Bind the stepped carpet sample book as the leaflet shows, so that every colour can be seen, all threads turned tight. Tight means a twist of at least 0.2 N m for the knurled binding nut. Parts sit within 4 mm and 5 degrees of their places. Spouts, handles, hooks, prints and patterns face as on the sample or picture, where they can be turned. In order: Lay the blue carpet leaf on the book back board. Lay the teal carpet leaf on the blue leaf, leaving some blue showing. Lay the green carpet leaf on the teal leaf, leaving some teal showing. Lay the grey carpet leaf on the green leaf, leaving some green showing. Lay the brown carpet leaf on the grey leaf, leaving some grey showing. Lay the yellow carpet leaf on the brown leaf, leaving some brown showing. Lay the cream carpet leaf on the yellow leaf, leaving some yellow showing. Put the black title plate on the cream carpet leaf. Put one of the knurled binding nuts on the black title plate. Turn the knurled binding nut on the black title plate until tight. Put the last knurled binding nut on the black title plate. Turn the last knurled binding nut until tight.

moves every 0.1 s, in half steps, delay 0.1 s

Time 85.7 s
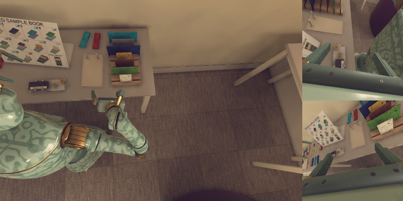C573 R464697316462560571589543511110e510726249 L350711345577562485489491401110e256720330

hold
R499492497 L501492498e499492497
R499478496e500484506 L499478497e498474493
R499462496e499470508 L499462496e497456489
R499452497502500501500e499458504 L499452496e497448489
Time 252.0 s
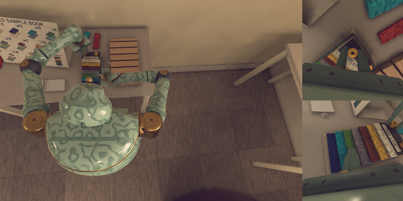C573 R430767369425557533509459591000e540718348 L412761404500600500576500565024e368705347

L501504498500544500500
L501504498500568500500
L501504498502586501500
L501504498502596501500
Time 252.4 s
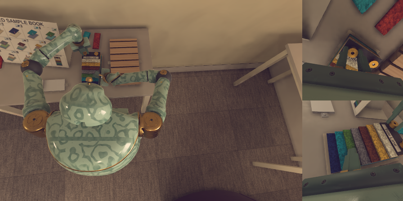C573 R430767369425557533509459591000e540718348 L412761404500600500595500533024e368706347

L501504498502598501500
R500502500 L499504497501598498500e501512498
L499504497501598498500
L499504497502598501500
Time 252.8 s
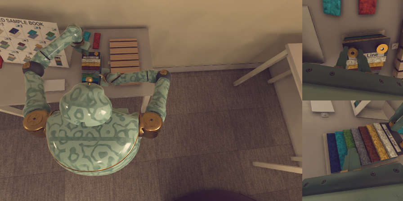C573 R430767369425557533509459591000e540718348 L412761404500600500592500462024e369709347

L499504497502598501500
L499504497500598500500
L499504497500590500500
L499504497500556500500
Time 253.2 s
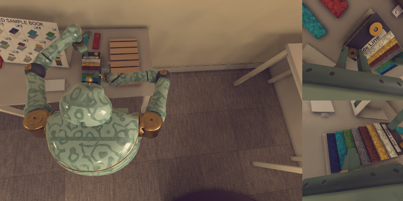C573 R430767369425557533509459591000e540718348 L412761404500600500544500410024e370712346

L499504497500522500500
hold
hold
L499504497500478500514
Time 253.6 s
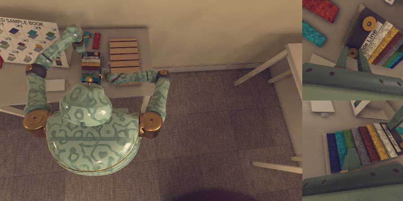C573 R430767369425557533509459591000e540718348 L412761404500600500528500404024e370714346

L499504497500452500500
L498502499500424500500
L500498500498404499500
L500498500498396499500
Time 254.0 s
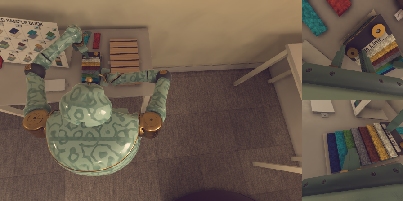C573 R430767369425557533509459591000e540718348 L412762404500600500566500425038e369713346

L500498500498394499500
L500498500498392499500
L501500498497392501500
L501500498497394501500
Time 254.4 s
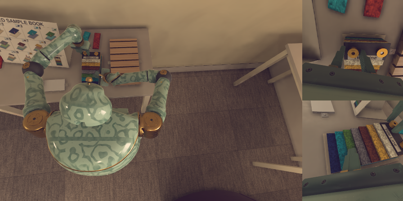C573 R430767369425557533509459591000e540718348 L412762404500600500600500495038e368709347

L500498500500394500500
L500498500500394500500
L500500500498394499500
L500500500498392499500e497476503
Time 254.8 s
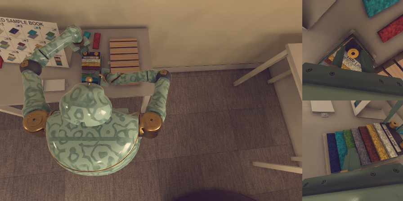C573 R430767369425557533509459591000e540718348 L412762404500600500573500568038e368706347

L500498500498392499500
L499498497498394499500
L501500498498394499500
L500500500497394501500
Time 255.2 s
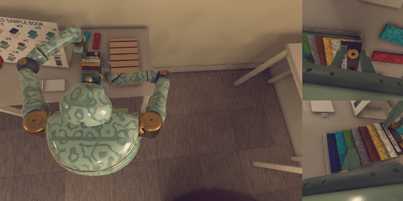C573 R430767369425557533509459591000e540718348 L412761404501600500501500600038e367701347

L500500500497394501500
L500498500500392500500
L501498498500392500500
L500498500498394499500
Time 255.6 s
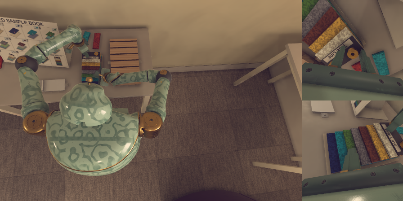C573 R430767369425557533509459591000e540718348 L412762404500600500428500570038e367697348

L500500500498394499500
L500500500498394499500
L501500498498394499500e504474501
L501498498498392499500
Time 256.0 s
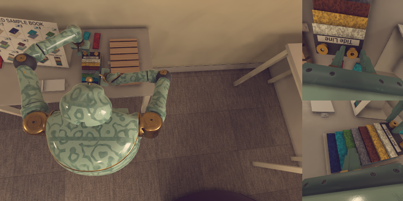C573 R430767369425557533509459591000e540718348 L412762404500600500400500497038e368694348

L500498500500392500500
L500500500500394500500
L500500500498394499500
L500498500498394499500
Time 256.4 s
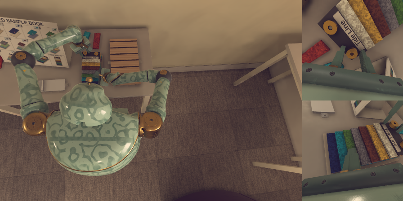C573 R430767369425557533509459591000e540718348 L412762404500600500433500426038e369688349

L501500498498394499500
L501500498500392500500
L500500500499400502500
L500498500500438500500e510480501
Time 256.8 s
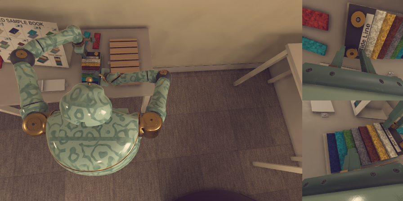C573 R430767369425557533509459591000e540718348 L412762404500600500507500400038e371684349

L500498500500478500500
hold
hold
hold
hold
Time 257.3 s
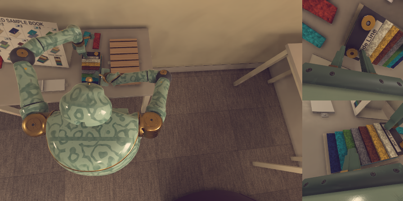C573 R430767369425557533509459591000e540718348 L412762404500600500526500403038e372681349

L500498500500500500462
L500496500500508500500
L500496500500544500500
L501496498501582498500
L501496498501600498500
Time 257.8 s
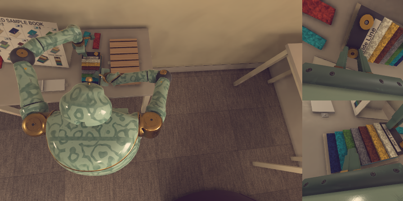C573 R430767369425557533509459591000e540717348 L412761404499600500512500401024e372682349

L501496498502604501500
L503496499502604501500
L503496499501604498500
L501496498501604498500
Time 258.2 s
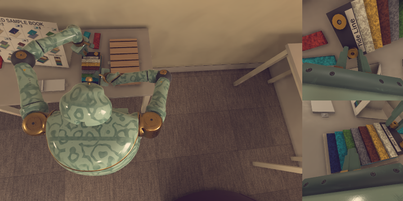C573 R430767369425557533509459591000e540717348 L412762404499600500440500420024e370688349

L501496498503604499500e492512498
L501496498503604499500
L501496498501604498500
L501496498500604500500
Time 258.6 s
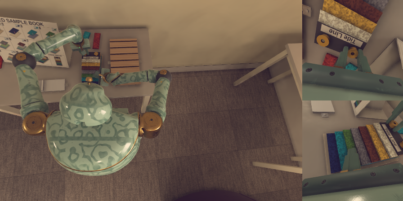C573 R430767369425557533509459591000e540717348 L412762404500600500401500486024e368692348

L501496498500604500500
L501496498501604498500
L501496498503604499500
L501496498503604499500
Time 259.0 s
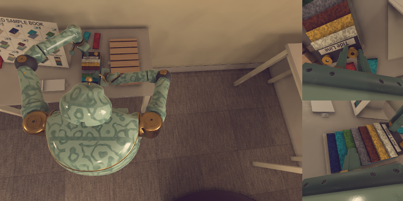C573 R430767369425557533509459591000e540717348 L412762404500600500420500560024e368697348

L501496498502602501500
L501496498502602501500
L500496500502604501500
L500496500502604501500e501510498
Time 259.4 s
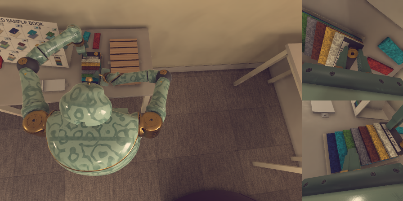C573 R430767369425557533509459591000e540717348 L412762404500600500485500599024e367701348

L500496500503604499500
L500496500503604499500
L500496500503604499500
L500496500503604499500
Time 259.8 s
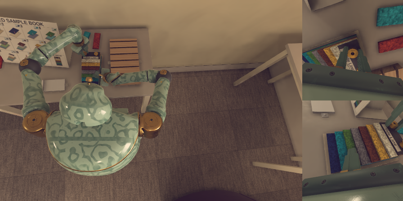C573 R430767369425557533509459591000e540717348 L412762404500600499559501580024e368704347

L500496500503604499500
L500496500503604499500
L500496500503604499500
L500496500503602499500
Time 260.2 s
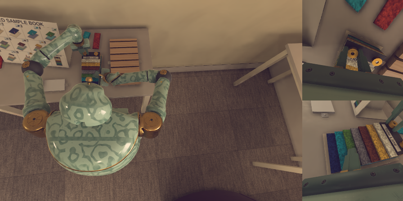C573 R430767369425557533509459591000e540717348 L412762404499600499599501515024e369708347

L502496501503604499500
L502496501503604499500e499512496
L500496500503604499500
L500496500503604499500
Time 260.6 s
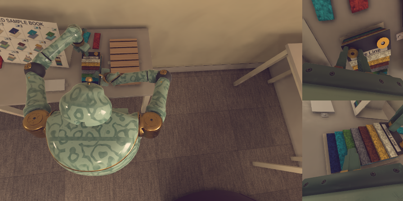C573 R430767369425557533509459591000e540717348 L412762404499600499581500441024e370711346

L500496500503596499500
L500496500503560499500
L501496498500522500500
hold
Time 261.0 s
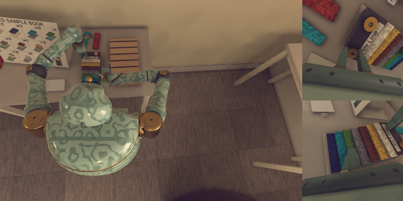C573 R430767369425557533509459591000e540718348 L412762404500600500529500404024e370714346

hold
hold
hold
L501496498500478500514
L501496498500452500500
